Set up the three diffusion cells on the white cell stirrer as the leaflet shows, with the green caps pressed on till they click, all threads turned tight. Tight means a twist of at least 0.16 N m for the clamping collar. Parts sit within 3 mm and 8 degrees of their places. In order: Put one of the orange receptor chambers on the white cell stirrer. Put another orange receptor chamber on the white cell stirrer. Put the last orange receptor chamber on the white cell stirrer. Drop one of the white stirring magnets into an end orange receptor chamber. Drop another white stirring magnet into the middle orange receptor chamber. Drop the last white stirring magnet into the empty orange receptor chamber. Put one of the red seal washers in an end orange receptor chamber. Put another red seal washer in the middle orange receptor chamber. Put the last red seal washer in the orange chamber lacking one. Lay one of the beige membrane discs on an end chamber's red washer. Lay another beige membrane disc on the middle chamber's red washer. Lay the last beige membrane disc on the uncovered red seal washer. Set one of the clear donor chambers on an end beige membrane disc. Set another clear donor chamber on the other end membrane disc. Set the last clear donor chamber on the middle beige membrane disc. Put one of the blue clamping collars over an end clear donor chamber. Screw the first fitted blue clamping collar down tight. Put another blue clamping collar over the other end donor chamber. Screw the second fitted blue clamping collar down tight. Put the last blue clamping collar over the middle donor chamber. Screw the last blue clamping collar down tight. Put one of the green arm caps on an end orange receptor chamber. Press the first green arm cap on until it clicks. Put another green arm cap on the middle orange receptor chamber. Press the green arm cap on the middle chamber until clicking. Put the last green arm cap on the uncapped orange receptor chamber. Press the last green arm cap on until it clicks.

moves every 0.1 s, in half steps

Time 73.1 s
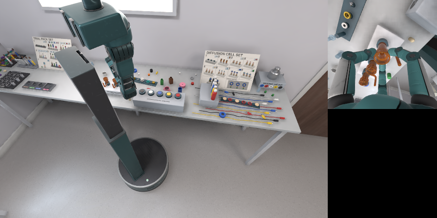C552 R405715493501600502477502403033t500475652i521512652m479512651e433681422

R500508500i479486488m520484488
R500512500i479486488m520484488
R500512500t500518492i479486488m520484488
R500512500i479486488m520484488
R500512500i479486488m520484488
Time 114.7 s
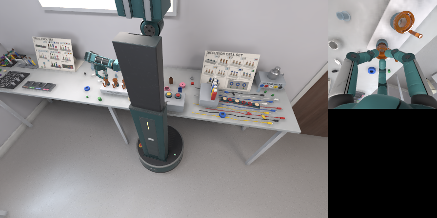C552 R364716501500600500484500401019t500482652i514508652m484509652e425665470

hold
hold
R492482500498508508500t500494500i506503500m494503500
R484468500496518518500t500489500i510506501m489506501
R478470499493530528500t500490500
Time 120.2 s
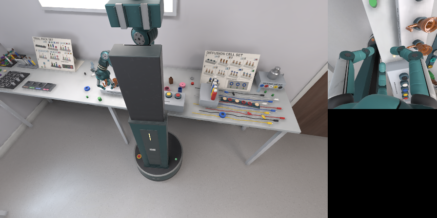C552 R383705454500600500580500560044t500470653i526515653m473515653e450681446

B441496579
B440496580
B440495582
B440495582
B441495578
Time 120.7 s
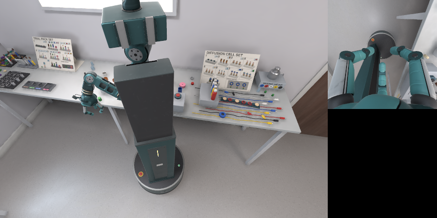C552 R378705396500600501559500581044t500469653i526515653m473515653e445681409

B444496572
B449496568
B455497560
B462497551
B469498540
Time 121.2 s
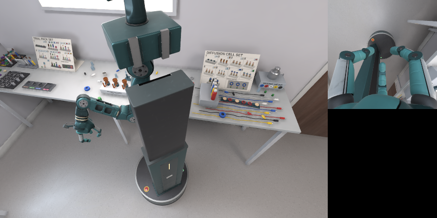C552 R386705353500600501539499592044t500469653i526515653m473515653e448681378

B477499530
R500500506 B486499517
R498500507
R498500507 B497499496
B494499484
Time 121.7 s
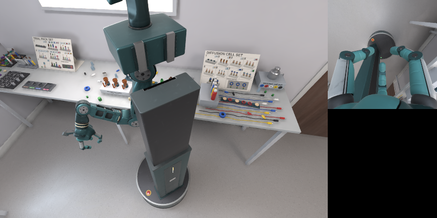C552 R388705346500600500537500593044t500469653i526515653m473515653e451681371

B489499471
R503500497 B485500458
B481500446
B477500435
B474501426
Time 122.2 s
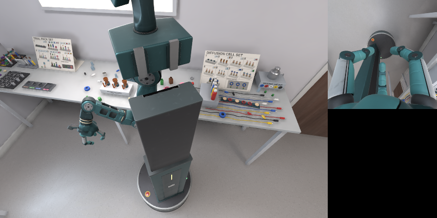C552 R392705352500600500551500586044t500469653i526515653m473515653e457681368

R499500502 B472501417
R499500502 B471502412
B470502409
B469503409
B469503411
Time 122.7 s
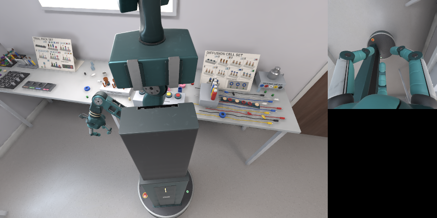C552 R400705364500600500574500568044t500469653i526515653m473515653e466681360

B471503415
B473502422
B475502429
B478502439
B482502449
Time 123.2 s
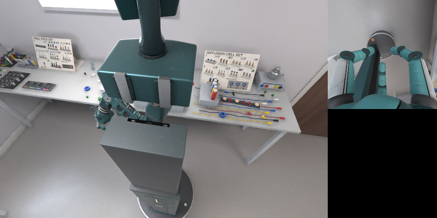C552 R409705372500600500588500548044t500469653i526515653m473515653e473681351

R500500500 B486501462
B491501475
B496501487
R498500500 B502501496
B510501500
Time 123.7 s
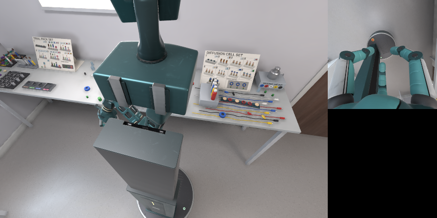C552 R412705374500600501591500542044t500469653i526515653m473515653e475681348

R500500502 B520501500
B530501498
B538501495
B546501492
B554500491
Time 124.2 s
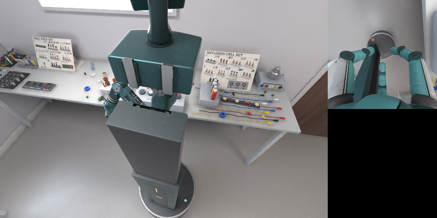C552 R418705392500600501591500541044t500469653i526515653m473515653e479681364

B560500490
B565500490
B569500490
B572500489
B573500489
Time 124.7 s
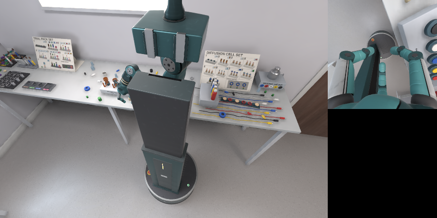C552 R430705429500600501593500538044t500469653i526515653m473515653e490681397

B573500489
B571500489
B568499489
B564499490
B558499492
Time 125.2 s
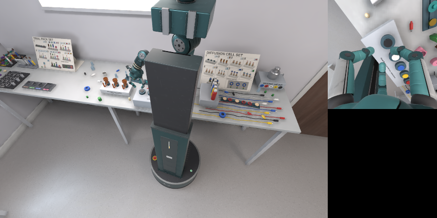C552 R443705465500600500594500535044t500469653i526515653m473515653e502681431

B552500494
B544500493
B536500494
B527500495
B518500497
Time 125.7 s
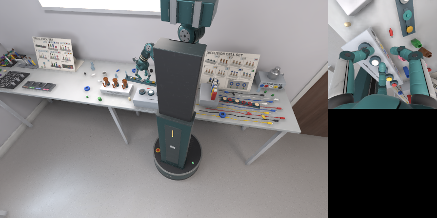C552 R451705485500600500594500533044t500469653i526515653m473515653e510681452

hold
hold
hold
hold
hold
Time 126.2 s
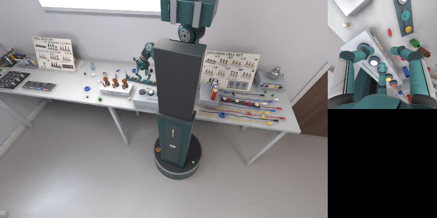C552 R451705485500600501595500533044t500469653i526515653m473515653e511681454

hold
hold
hold
hold
R508474502502504502500
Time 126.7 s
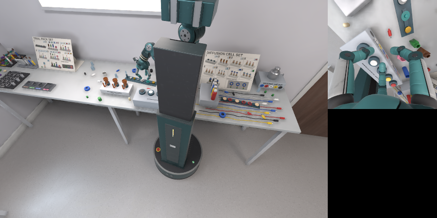C552 R451704485500600500595500533044t500469653i526515653m473515653e511681454

R522452507502510504500
R551448518502520504500
R581462526502530504500
R606480533502542504500
R618492536502548504500
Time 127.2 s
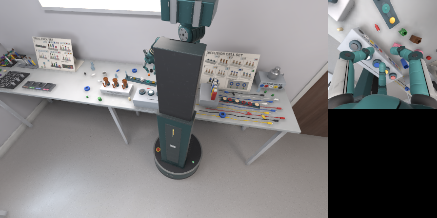C552 R469695491496600503600504508044t500469653i526515653m473515653e517682452

R622500538502554500500
R624502540500558498500
R622502542498562498500
R622500542498564498500
R622502542496566496500
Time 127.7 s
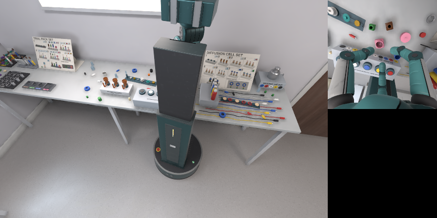C552 R501694501497600504590504456044t500469653i526515653m473515653e526683444

R624502538496564496500
R626502534494566496500
R625500526494566496500
R629500518496566496500
R631500508500564498500
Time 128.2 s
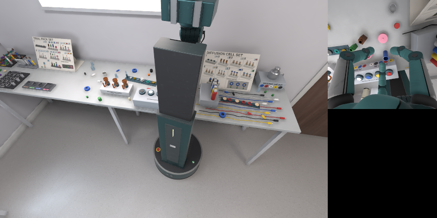C552 R533694508499600500551501414044t500469653i526515653m473515653e528683447

R632502496500564498500
R631502486500564498500
R629500474500564498500
R626500464500562498500
R622502454498560498500
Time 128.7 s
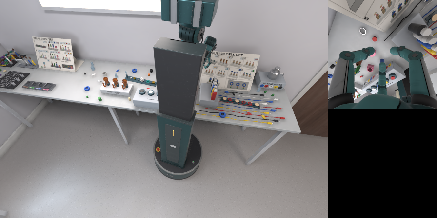C552 R566694501499600501497501400044t500469653i526515653m473515653e533683448

R620502446498560498500
R617500438498560498500
R615500434498558498500
R615500432498554498500
R613502432498552498500
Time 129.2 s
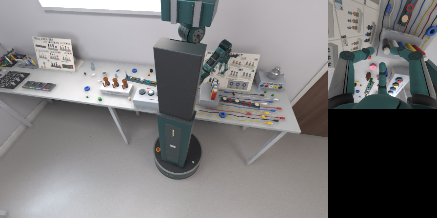C552 R595694485499600501449500414044t500469653i526515653m473515653e542682448

R613502432498550496500
R613502432498546498500
R615500432500542498500
R615500432500540498500
R613500432498538498500
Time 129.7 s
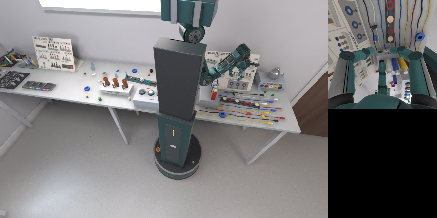C552 R624695467499600501420500440044t500469653i526515653m473515653e557678447

R613500432498536498500
R615500432498534498500
R613504432498532498500
R605524437500528498500
R593550443500524498500
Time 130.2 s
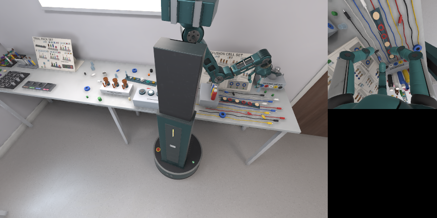C552 R651698450499600501406499465044t500469653i526515653m473515653e574669442

R562586463498520498500
R531612482498514498500
R508624496498510498500
R502616502500508496500
R500602504500506498500
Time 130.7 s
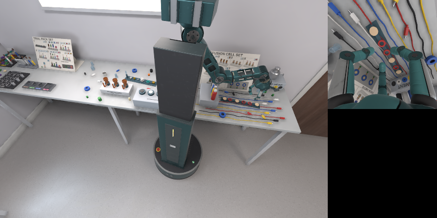C552 R658725446500600501403500476044t500469653i526515653m473515653e575668441

R498588502
R500568502
R498550502
R500526502500500498500
hold
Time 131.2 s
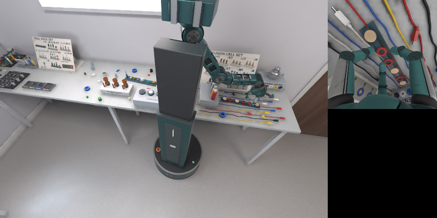C552 R658738446500600500403500477044t500469653i526515653m473515653e576668441

hold
hold
R498514508
R499528514498500500500
R501532512
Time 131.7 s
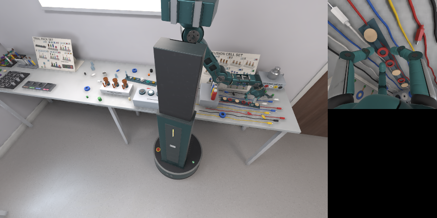C552 R658742448500600499403500477044t500469653i526515653m473515653e577667442

R502528506
R500518500
hold
hold
hold
Rt500503500i496498500m504498500
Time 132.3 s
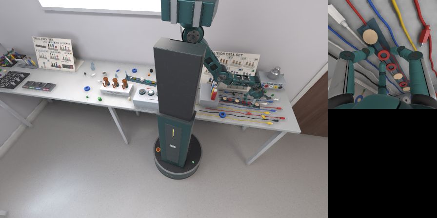C552 R658745448500600499403500477044t500469653i526515653m473515653e578666442

Rt500505500i494497500m506497500
Rt500505500
Rt500505500i494497499m506497499
Rt500505500i494497500m506497500
Rt500505500i495497500m505497500
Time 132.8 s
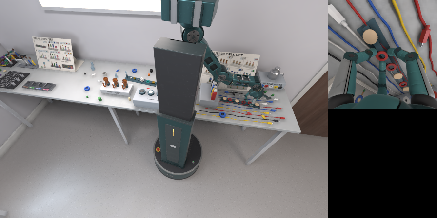C552 R658745448500600499403500477029t500476653i519511653m480511653e578666442

Rt500505500i495497500m505497500
Rt500503498i496497497m504497497
Rt500506497i492495495m508495495
hold
Ri493496497m507496497
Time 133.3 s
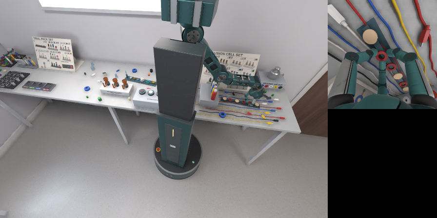C552 R658745448500600499403500477024t500478653i517510652m483510652e578666442

hold
hold
R500470500
R500440500
R500412500
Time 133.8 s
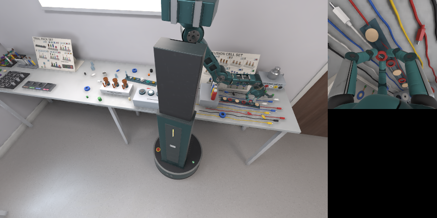C552 R658739448500600500403500477024t500478653i517510652m483510652e576668442

R498398500500498500500
R496382502500492500500
R490378506500486500500
R467388526500478502500
R438412547500472502500
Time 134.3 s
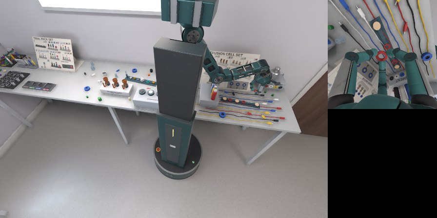C552 R655710450501600500405501468024t500478653i517510652m483510652e574669442

R413448566500466502500
R398478577500462502500
R390496581500458502500
R392500581500456502500
R392502581500454502500
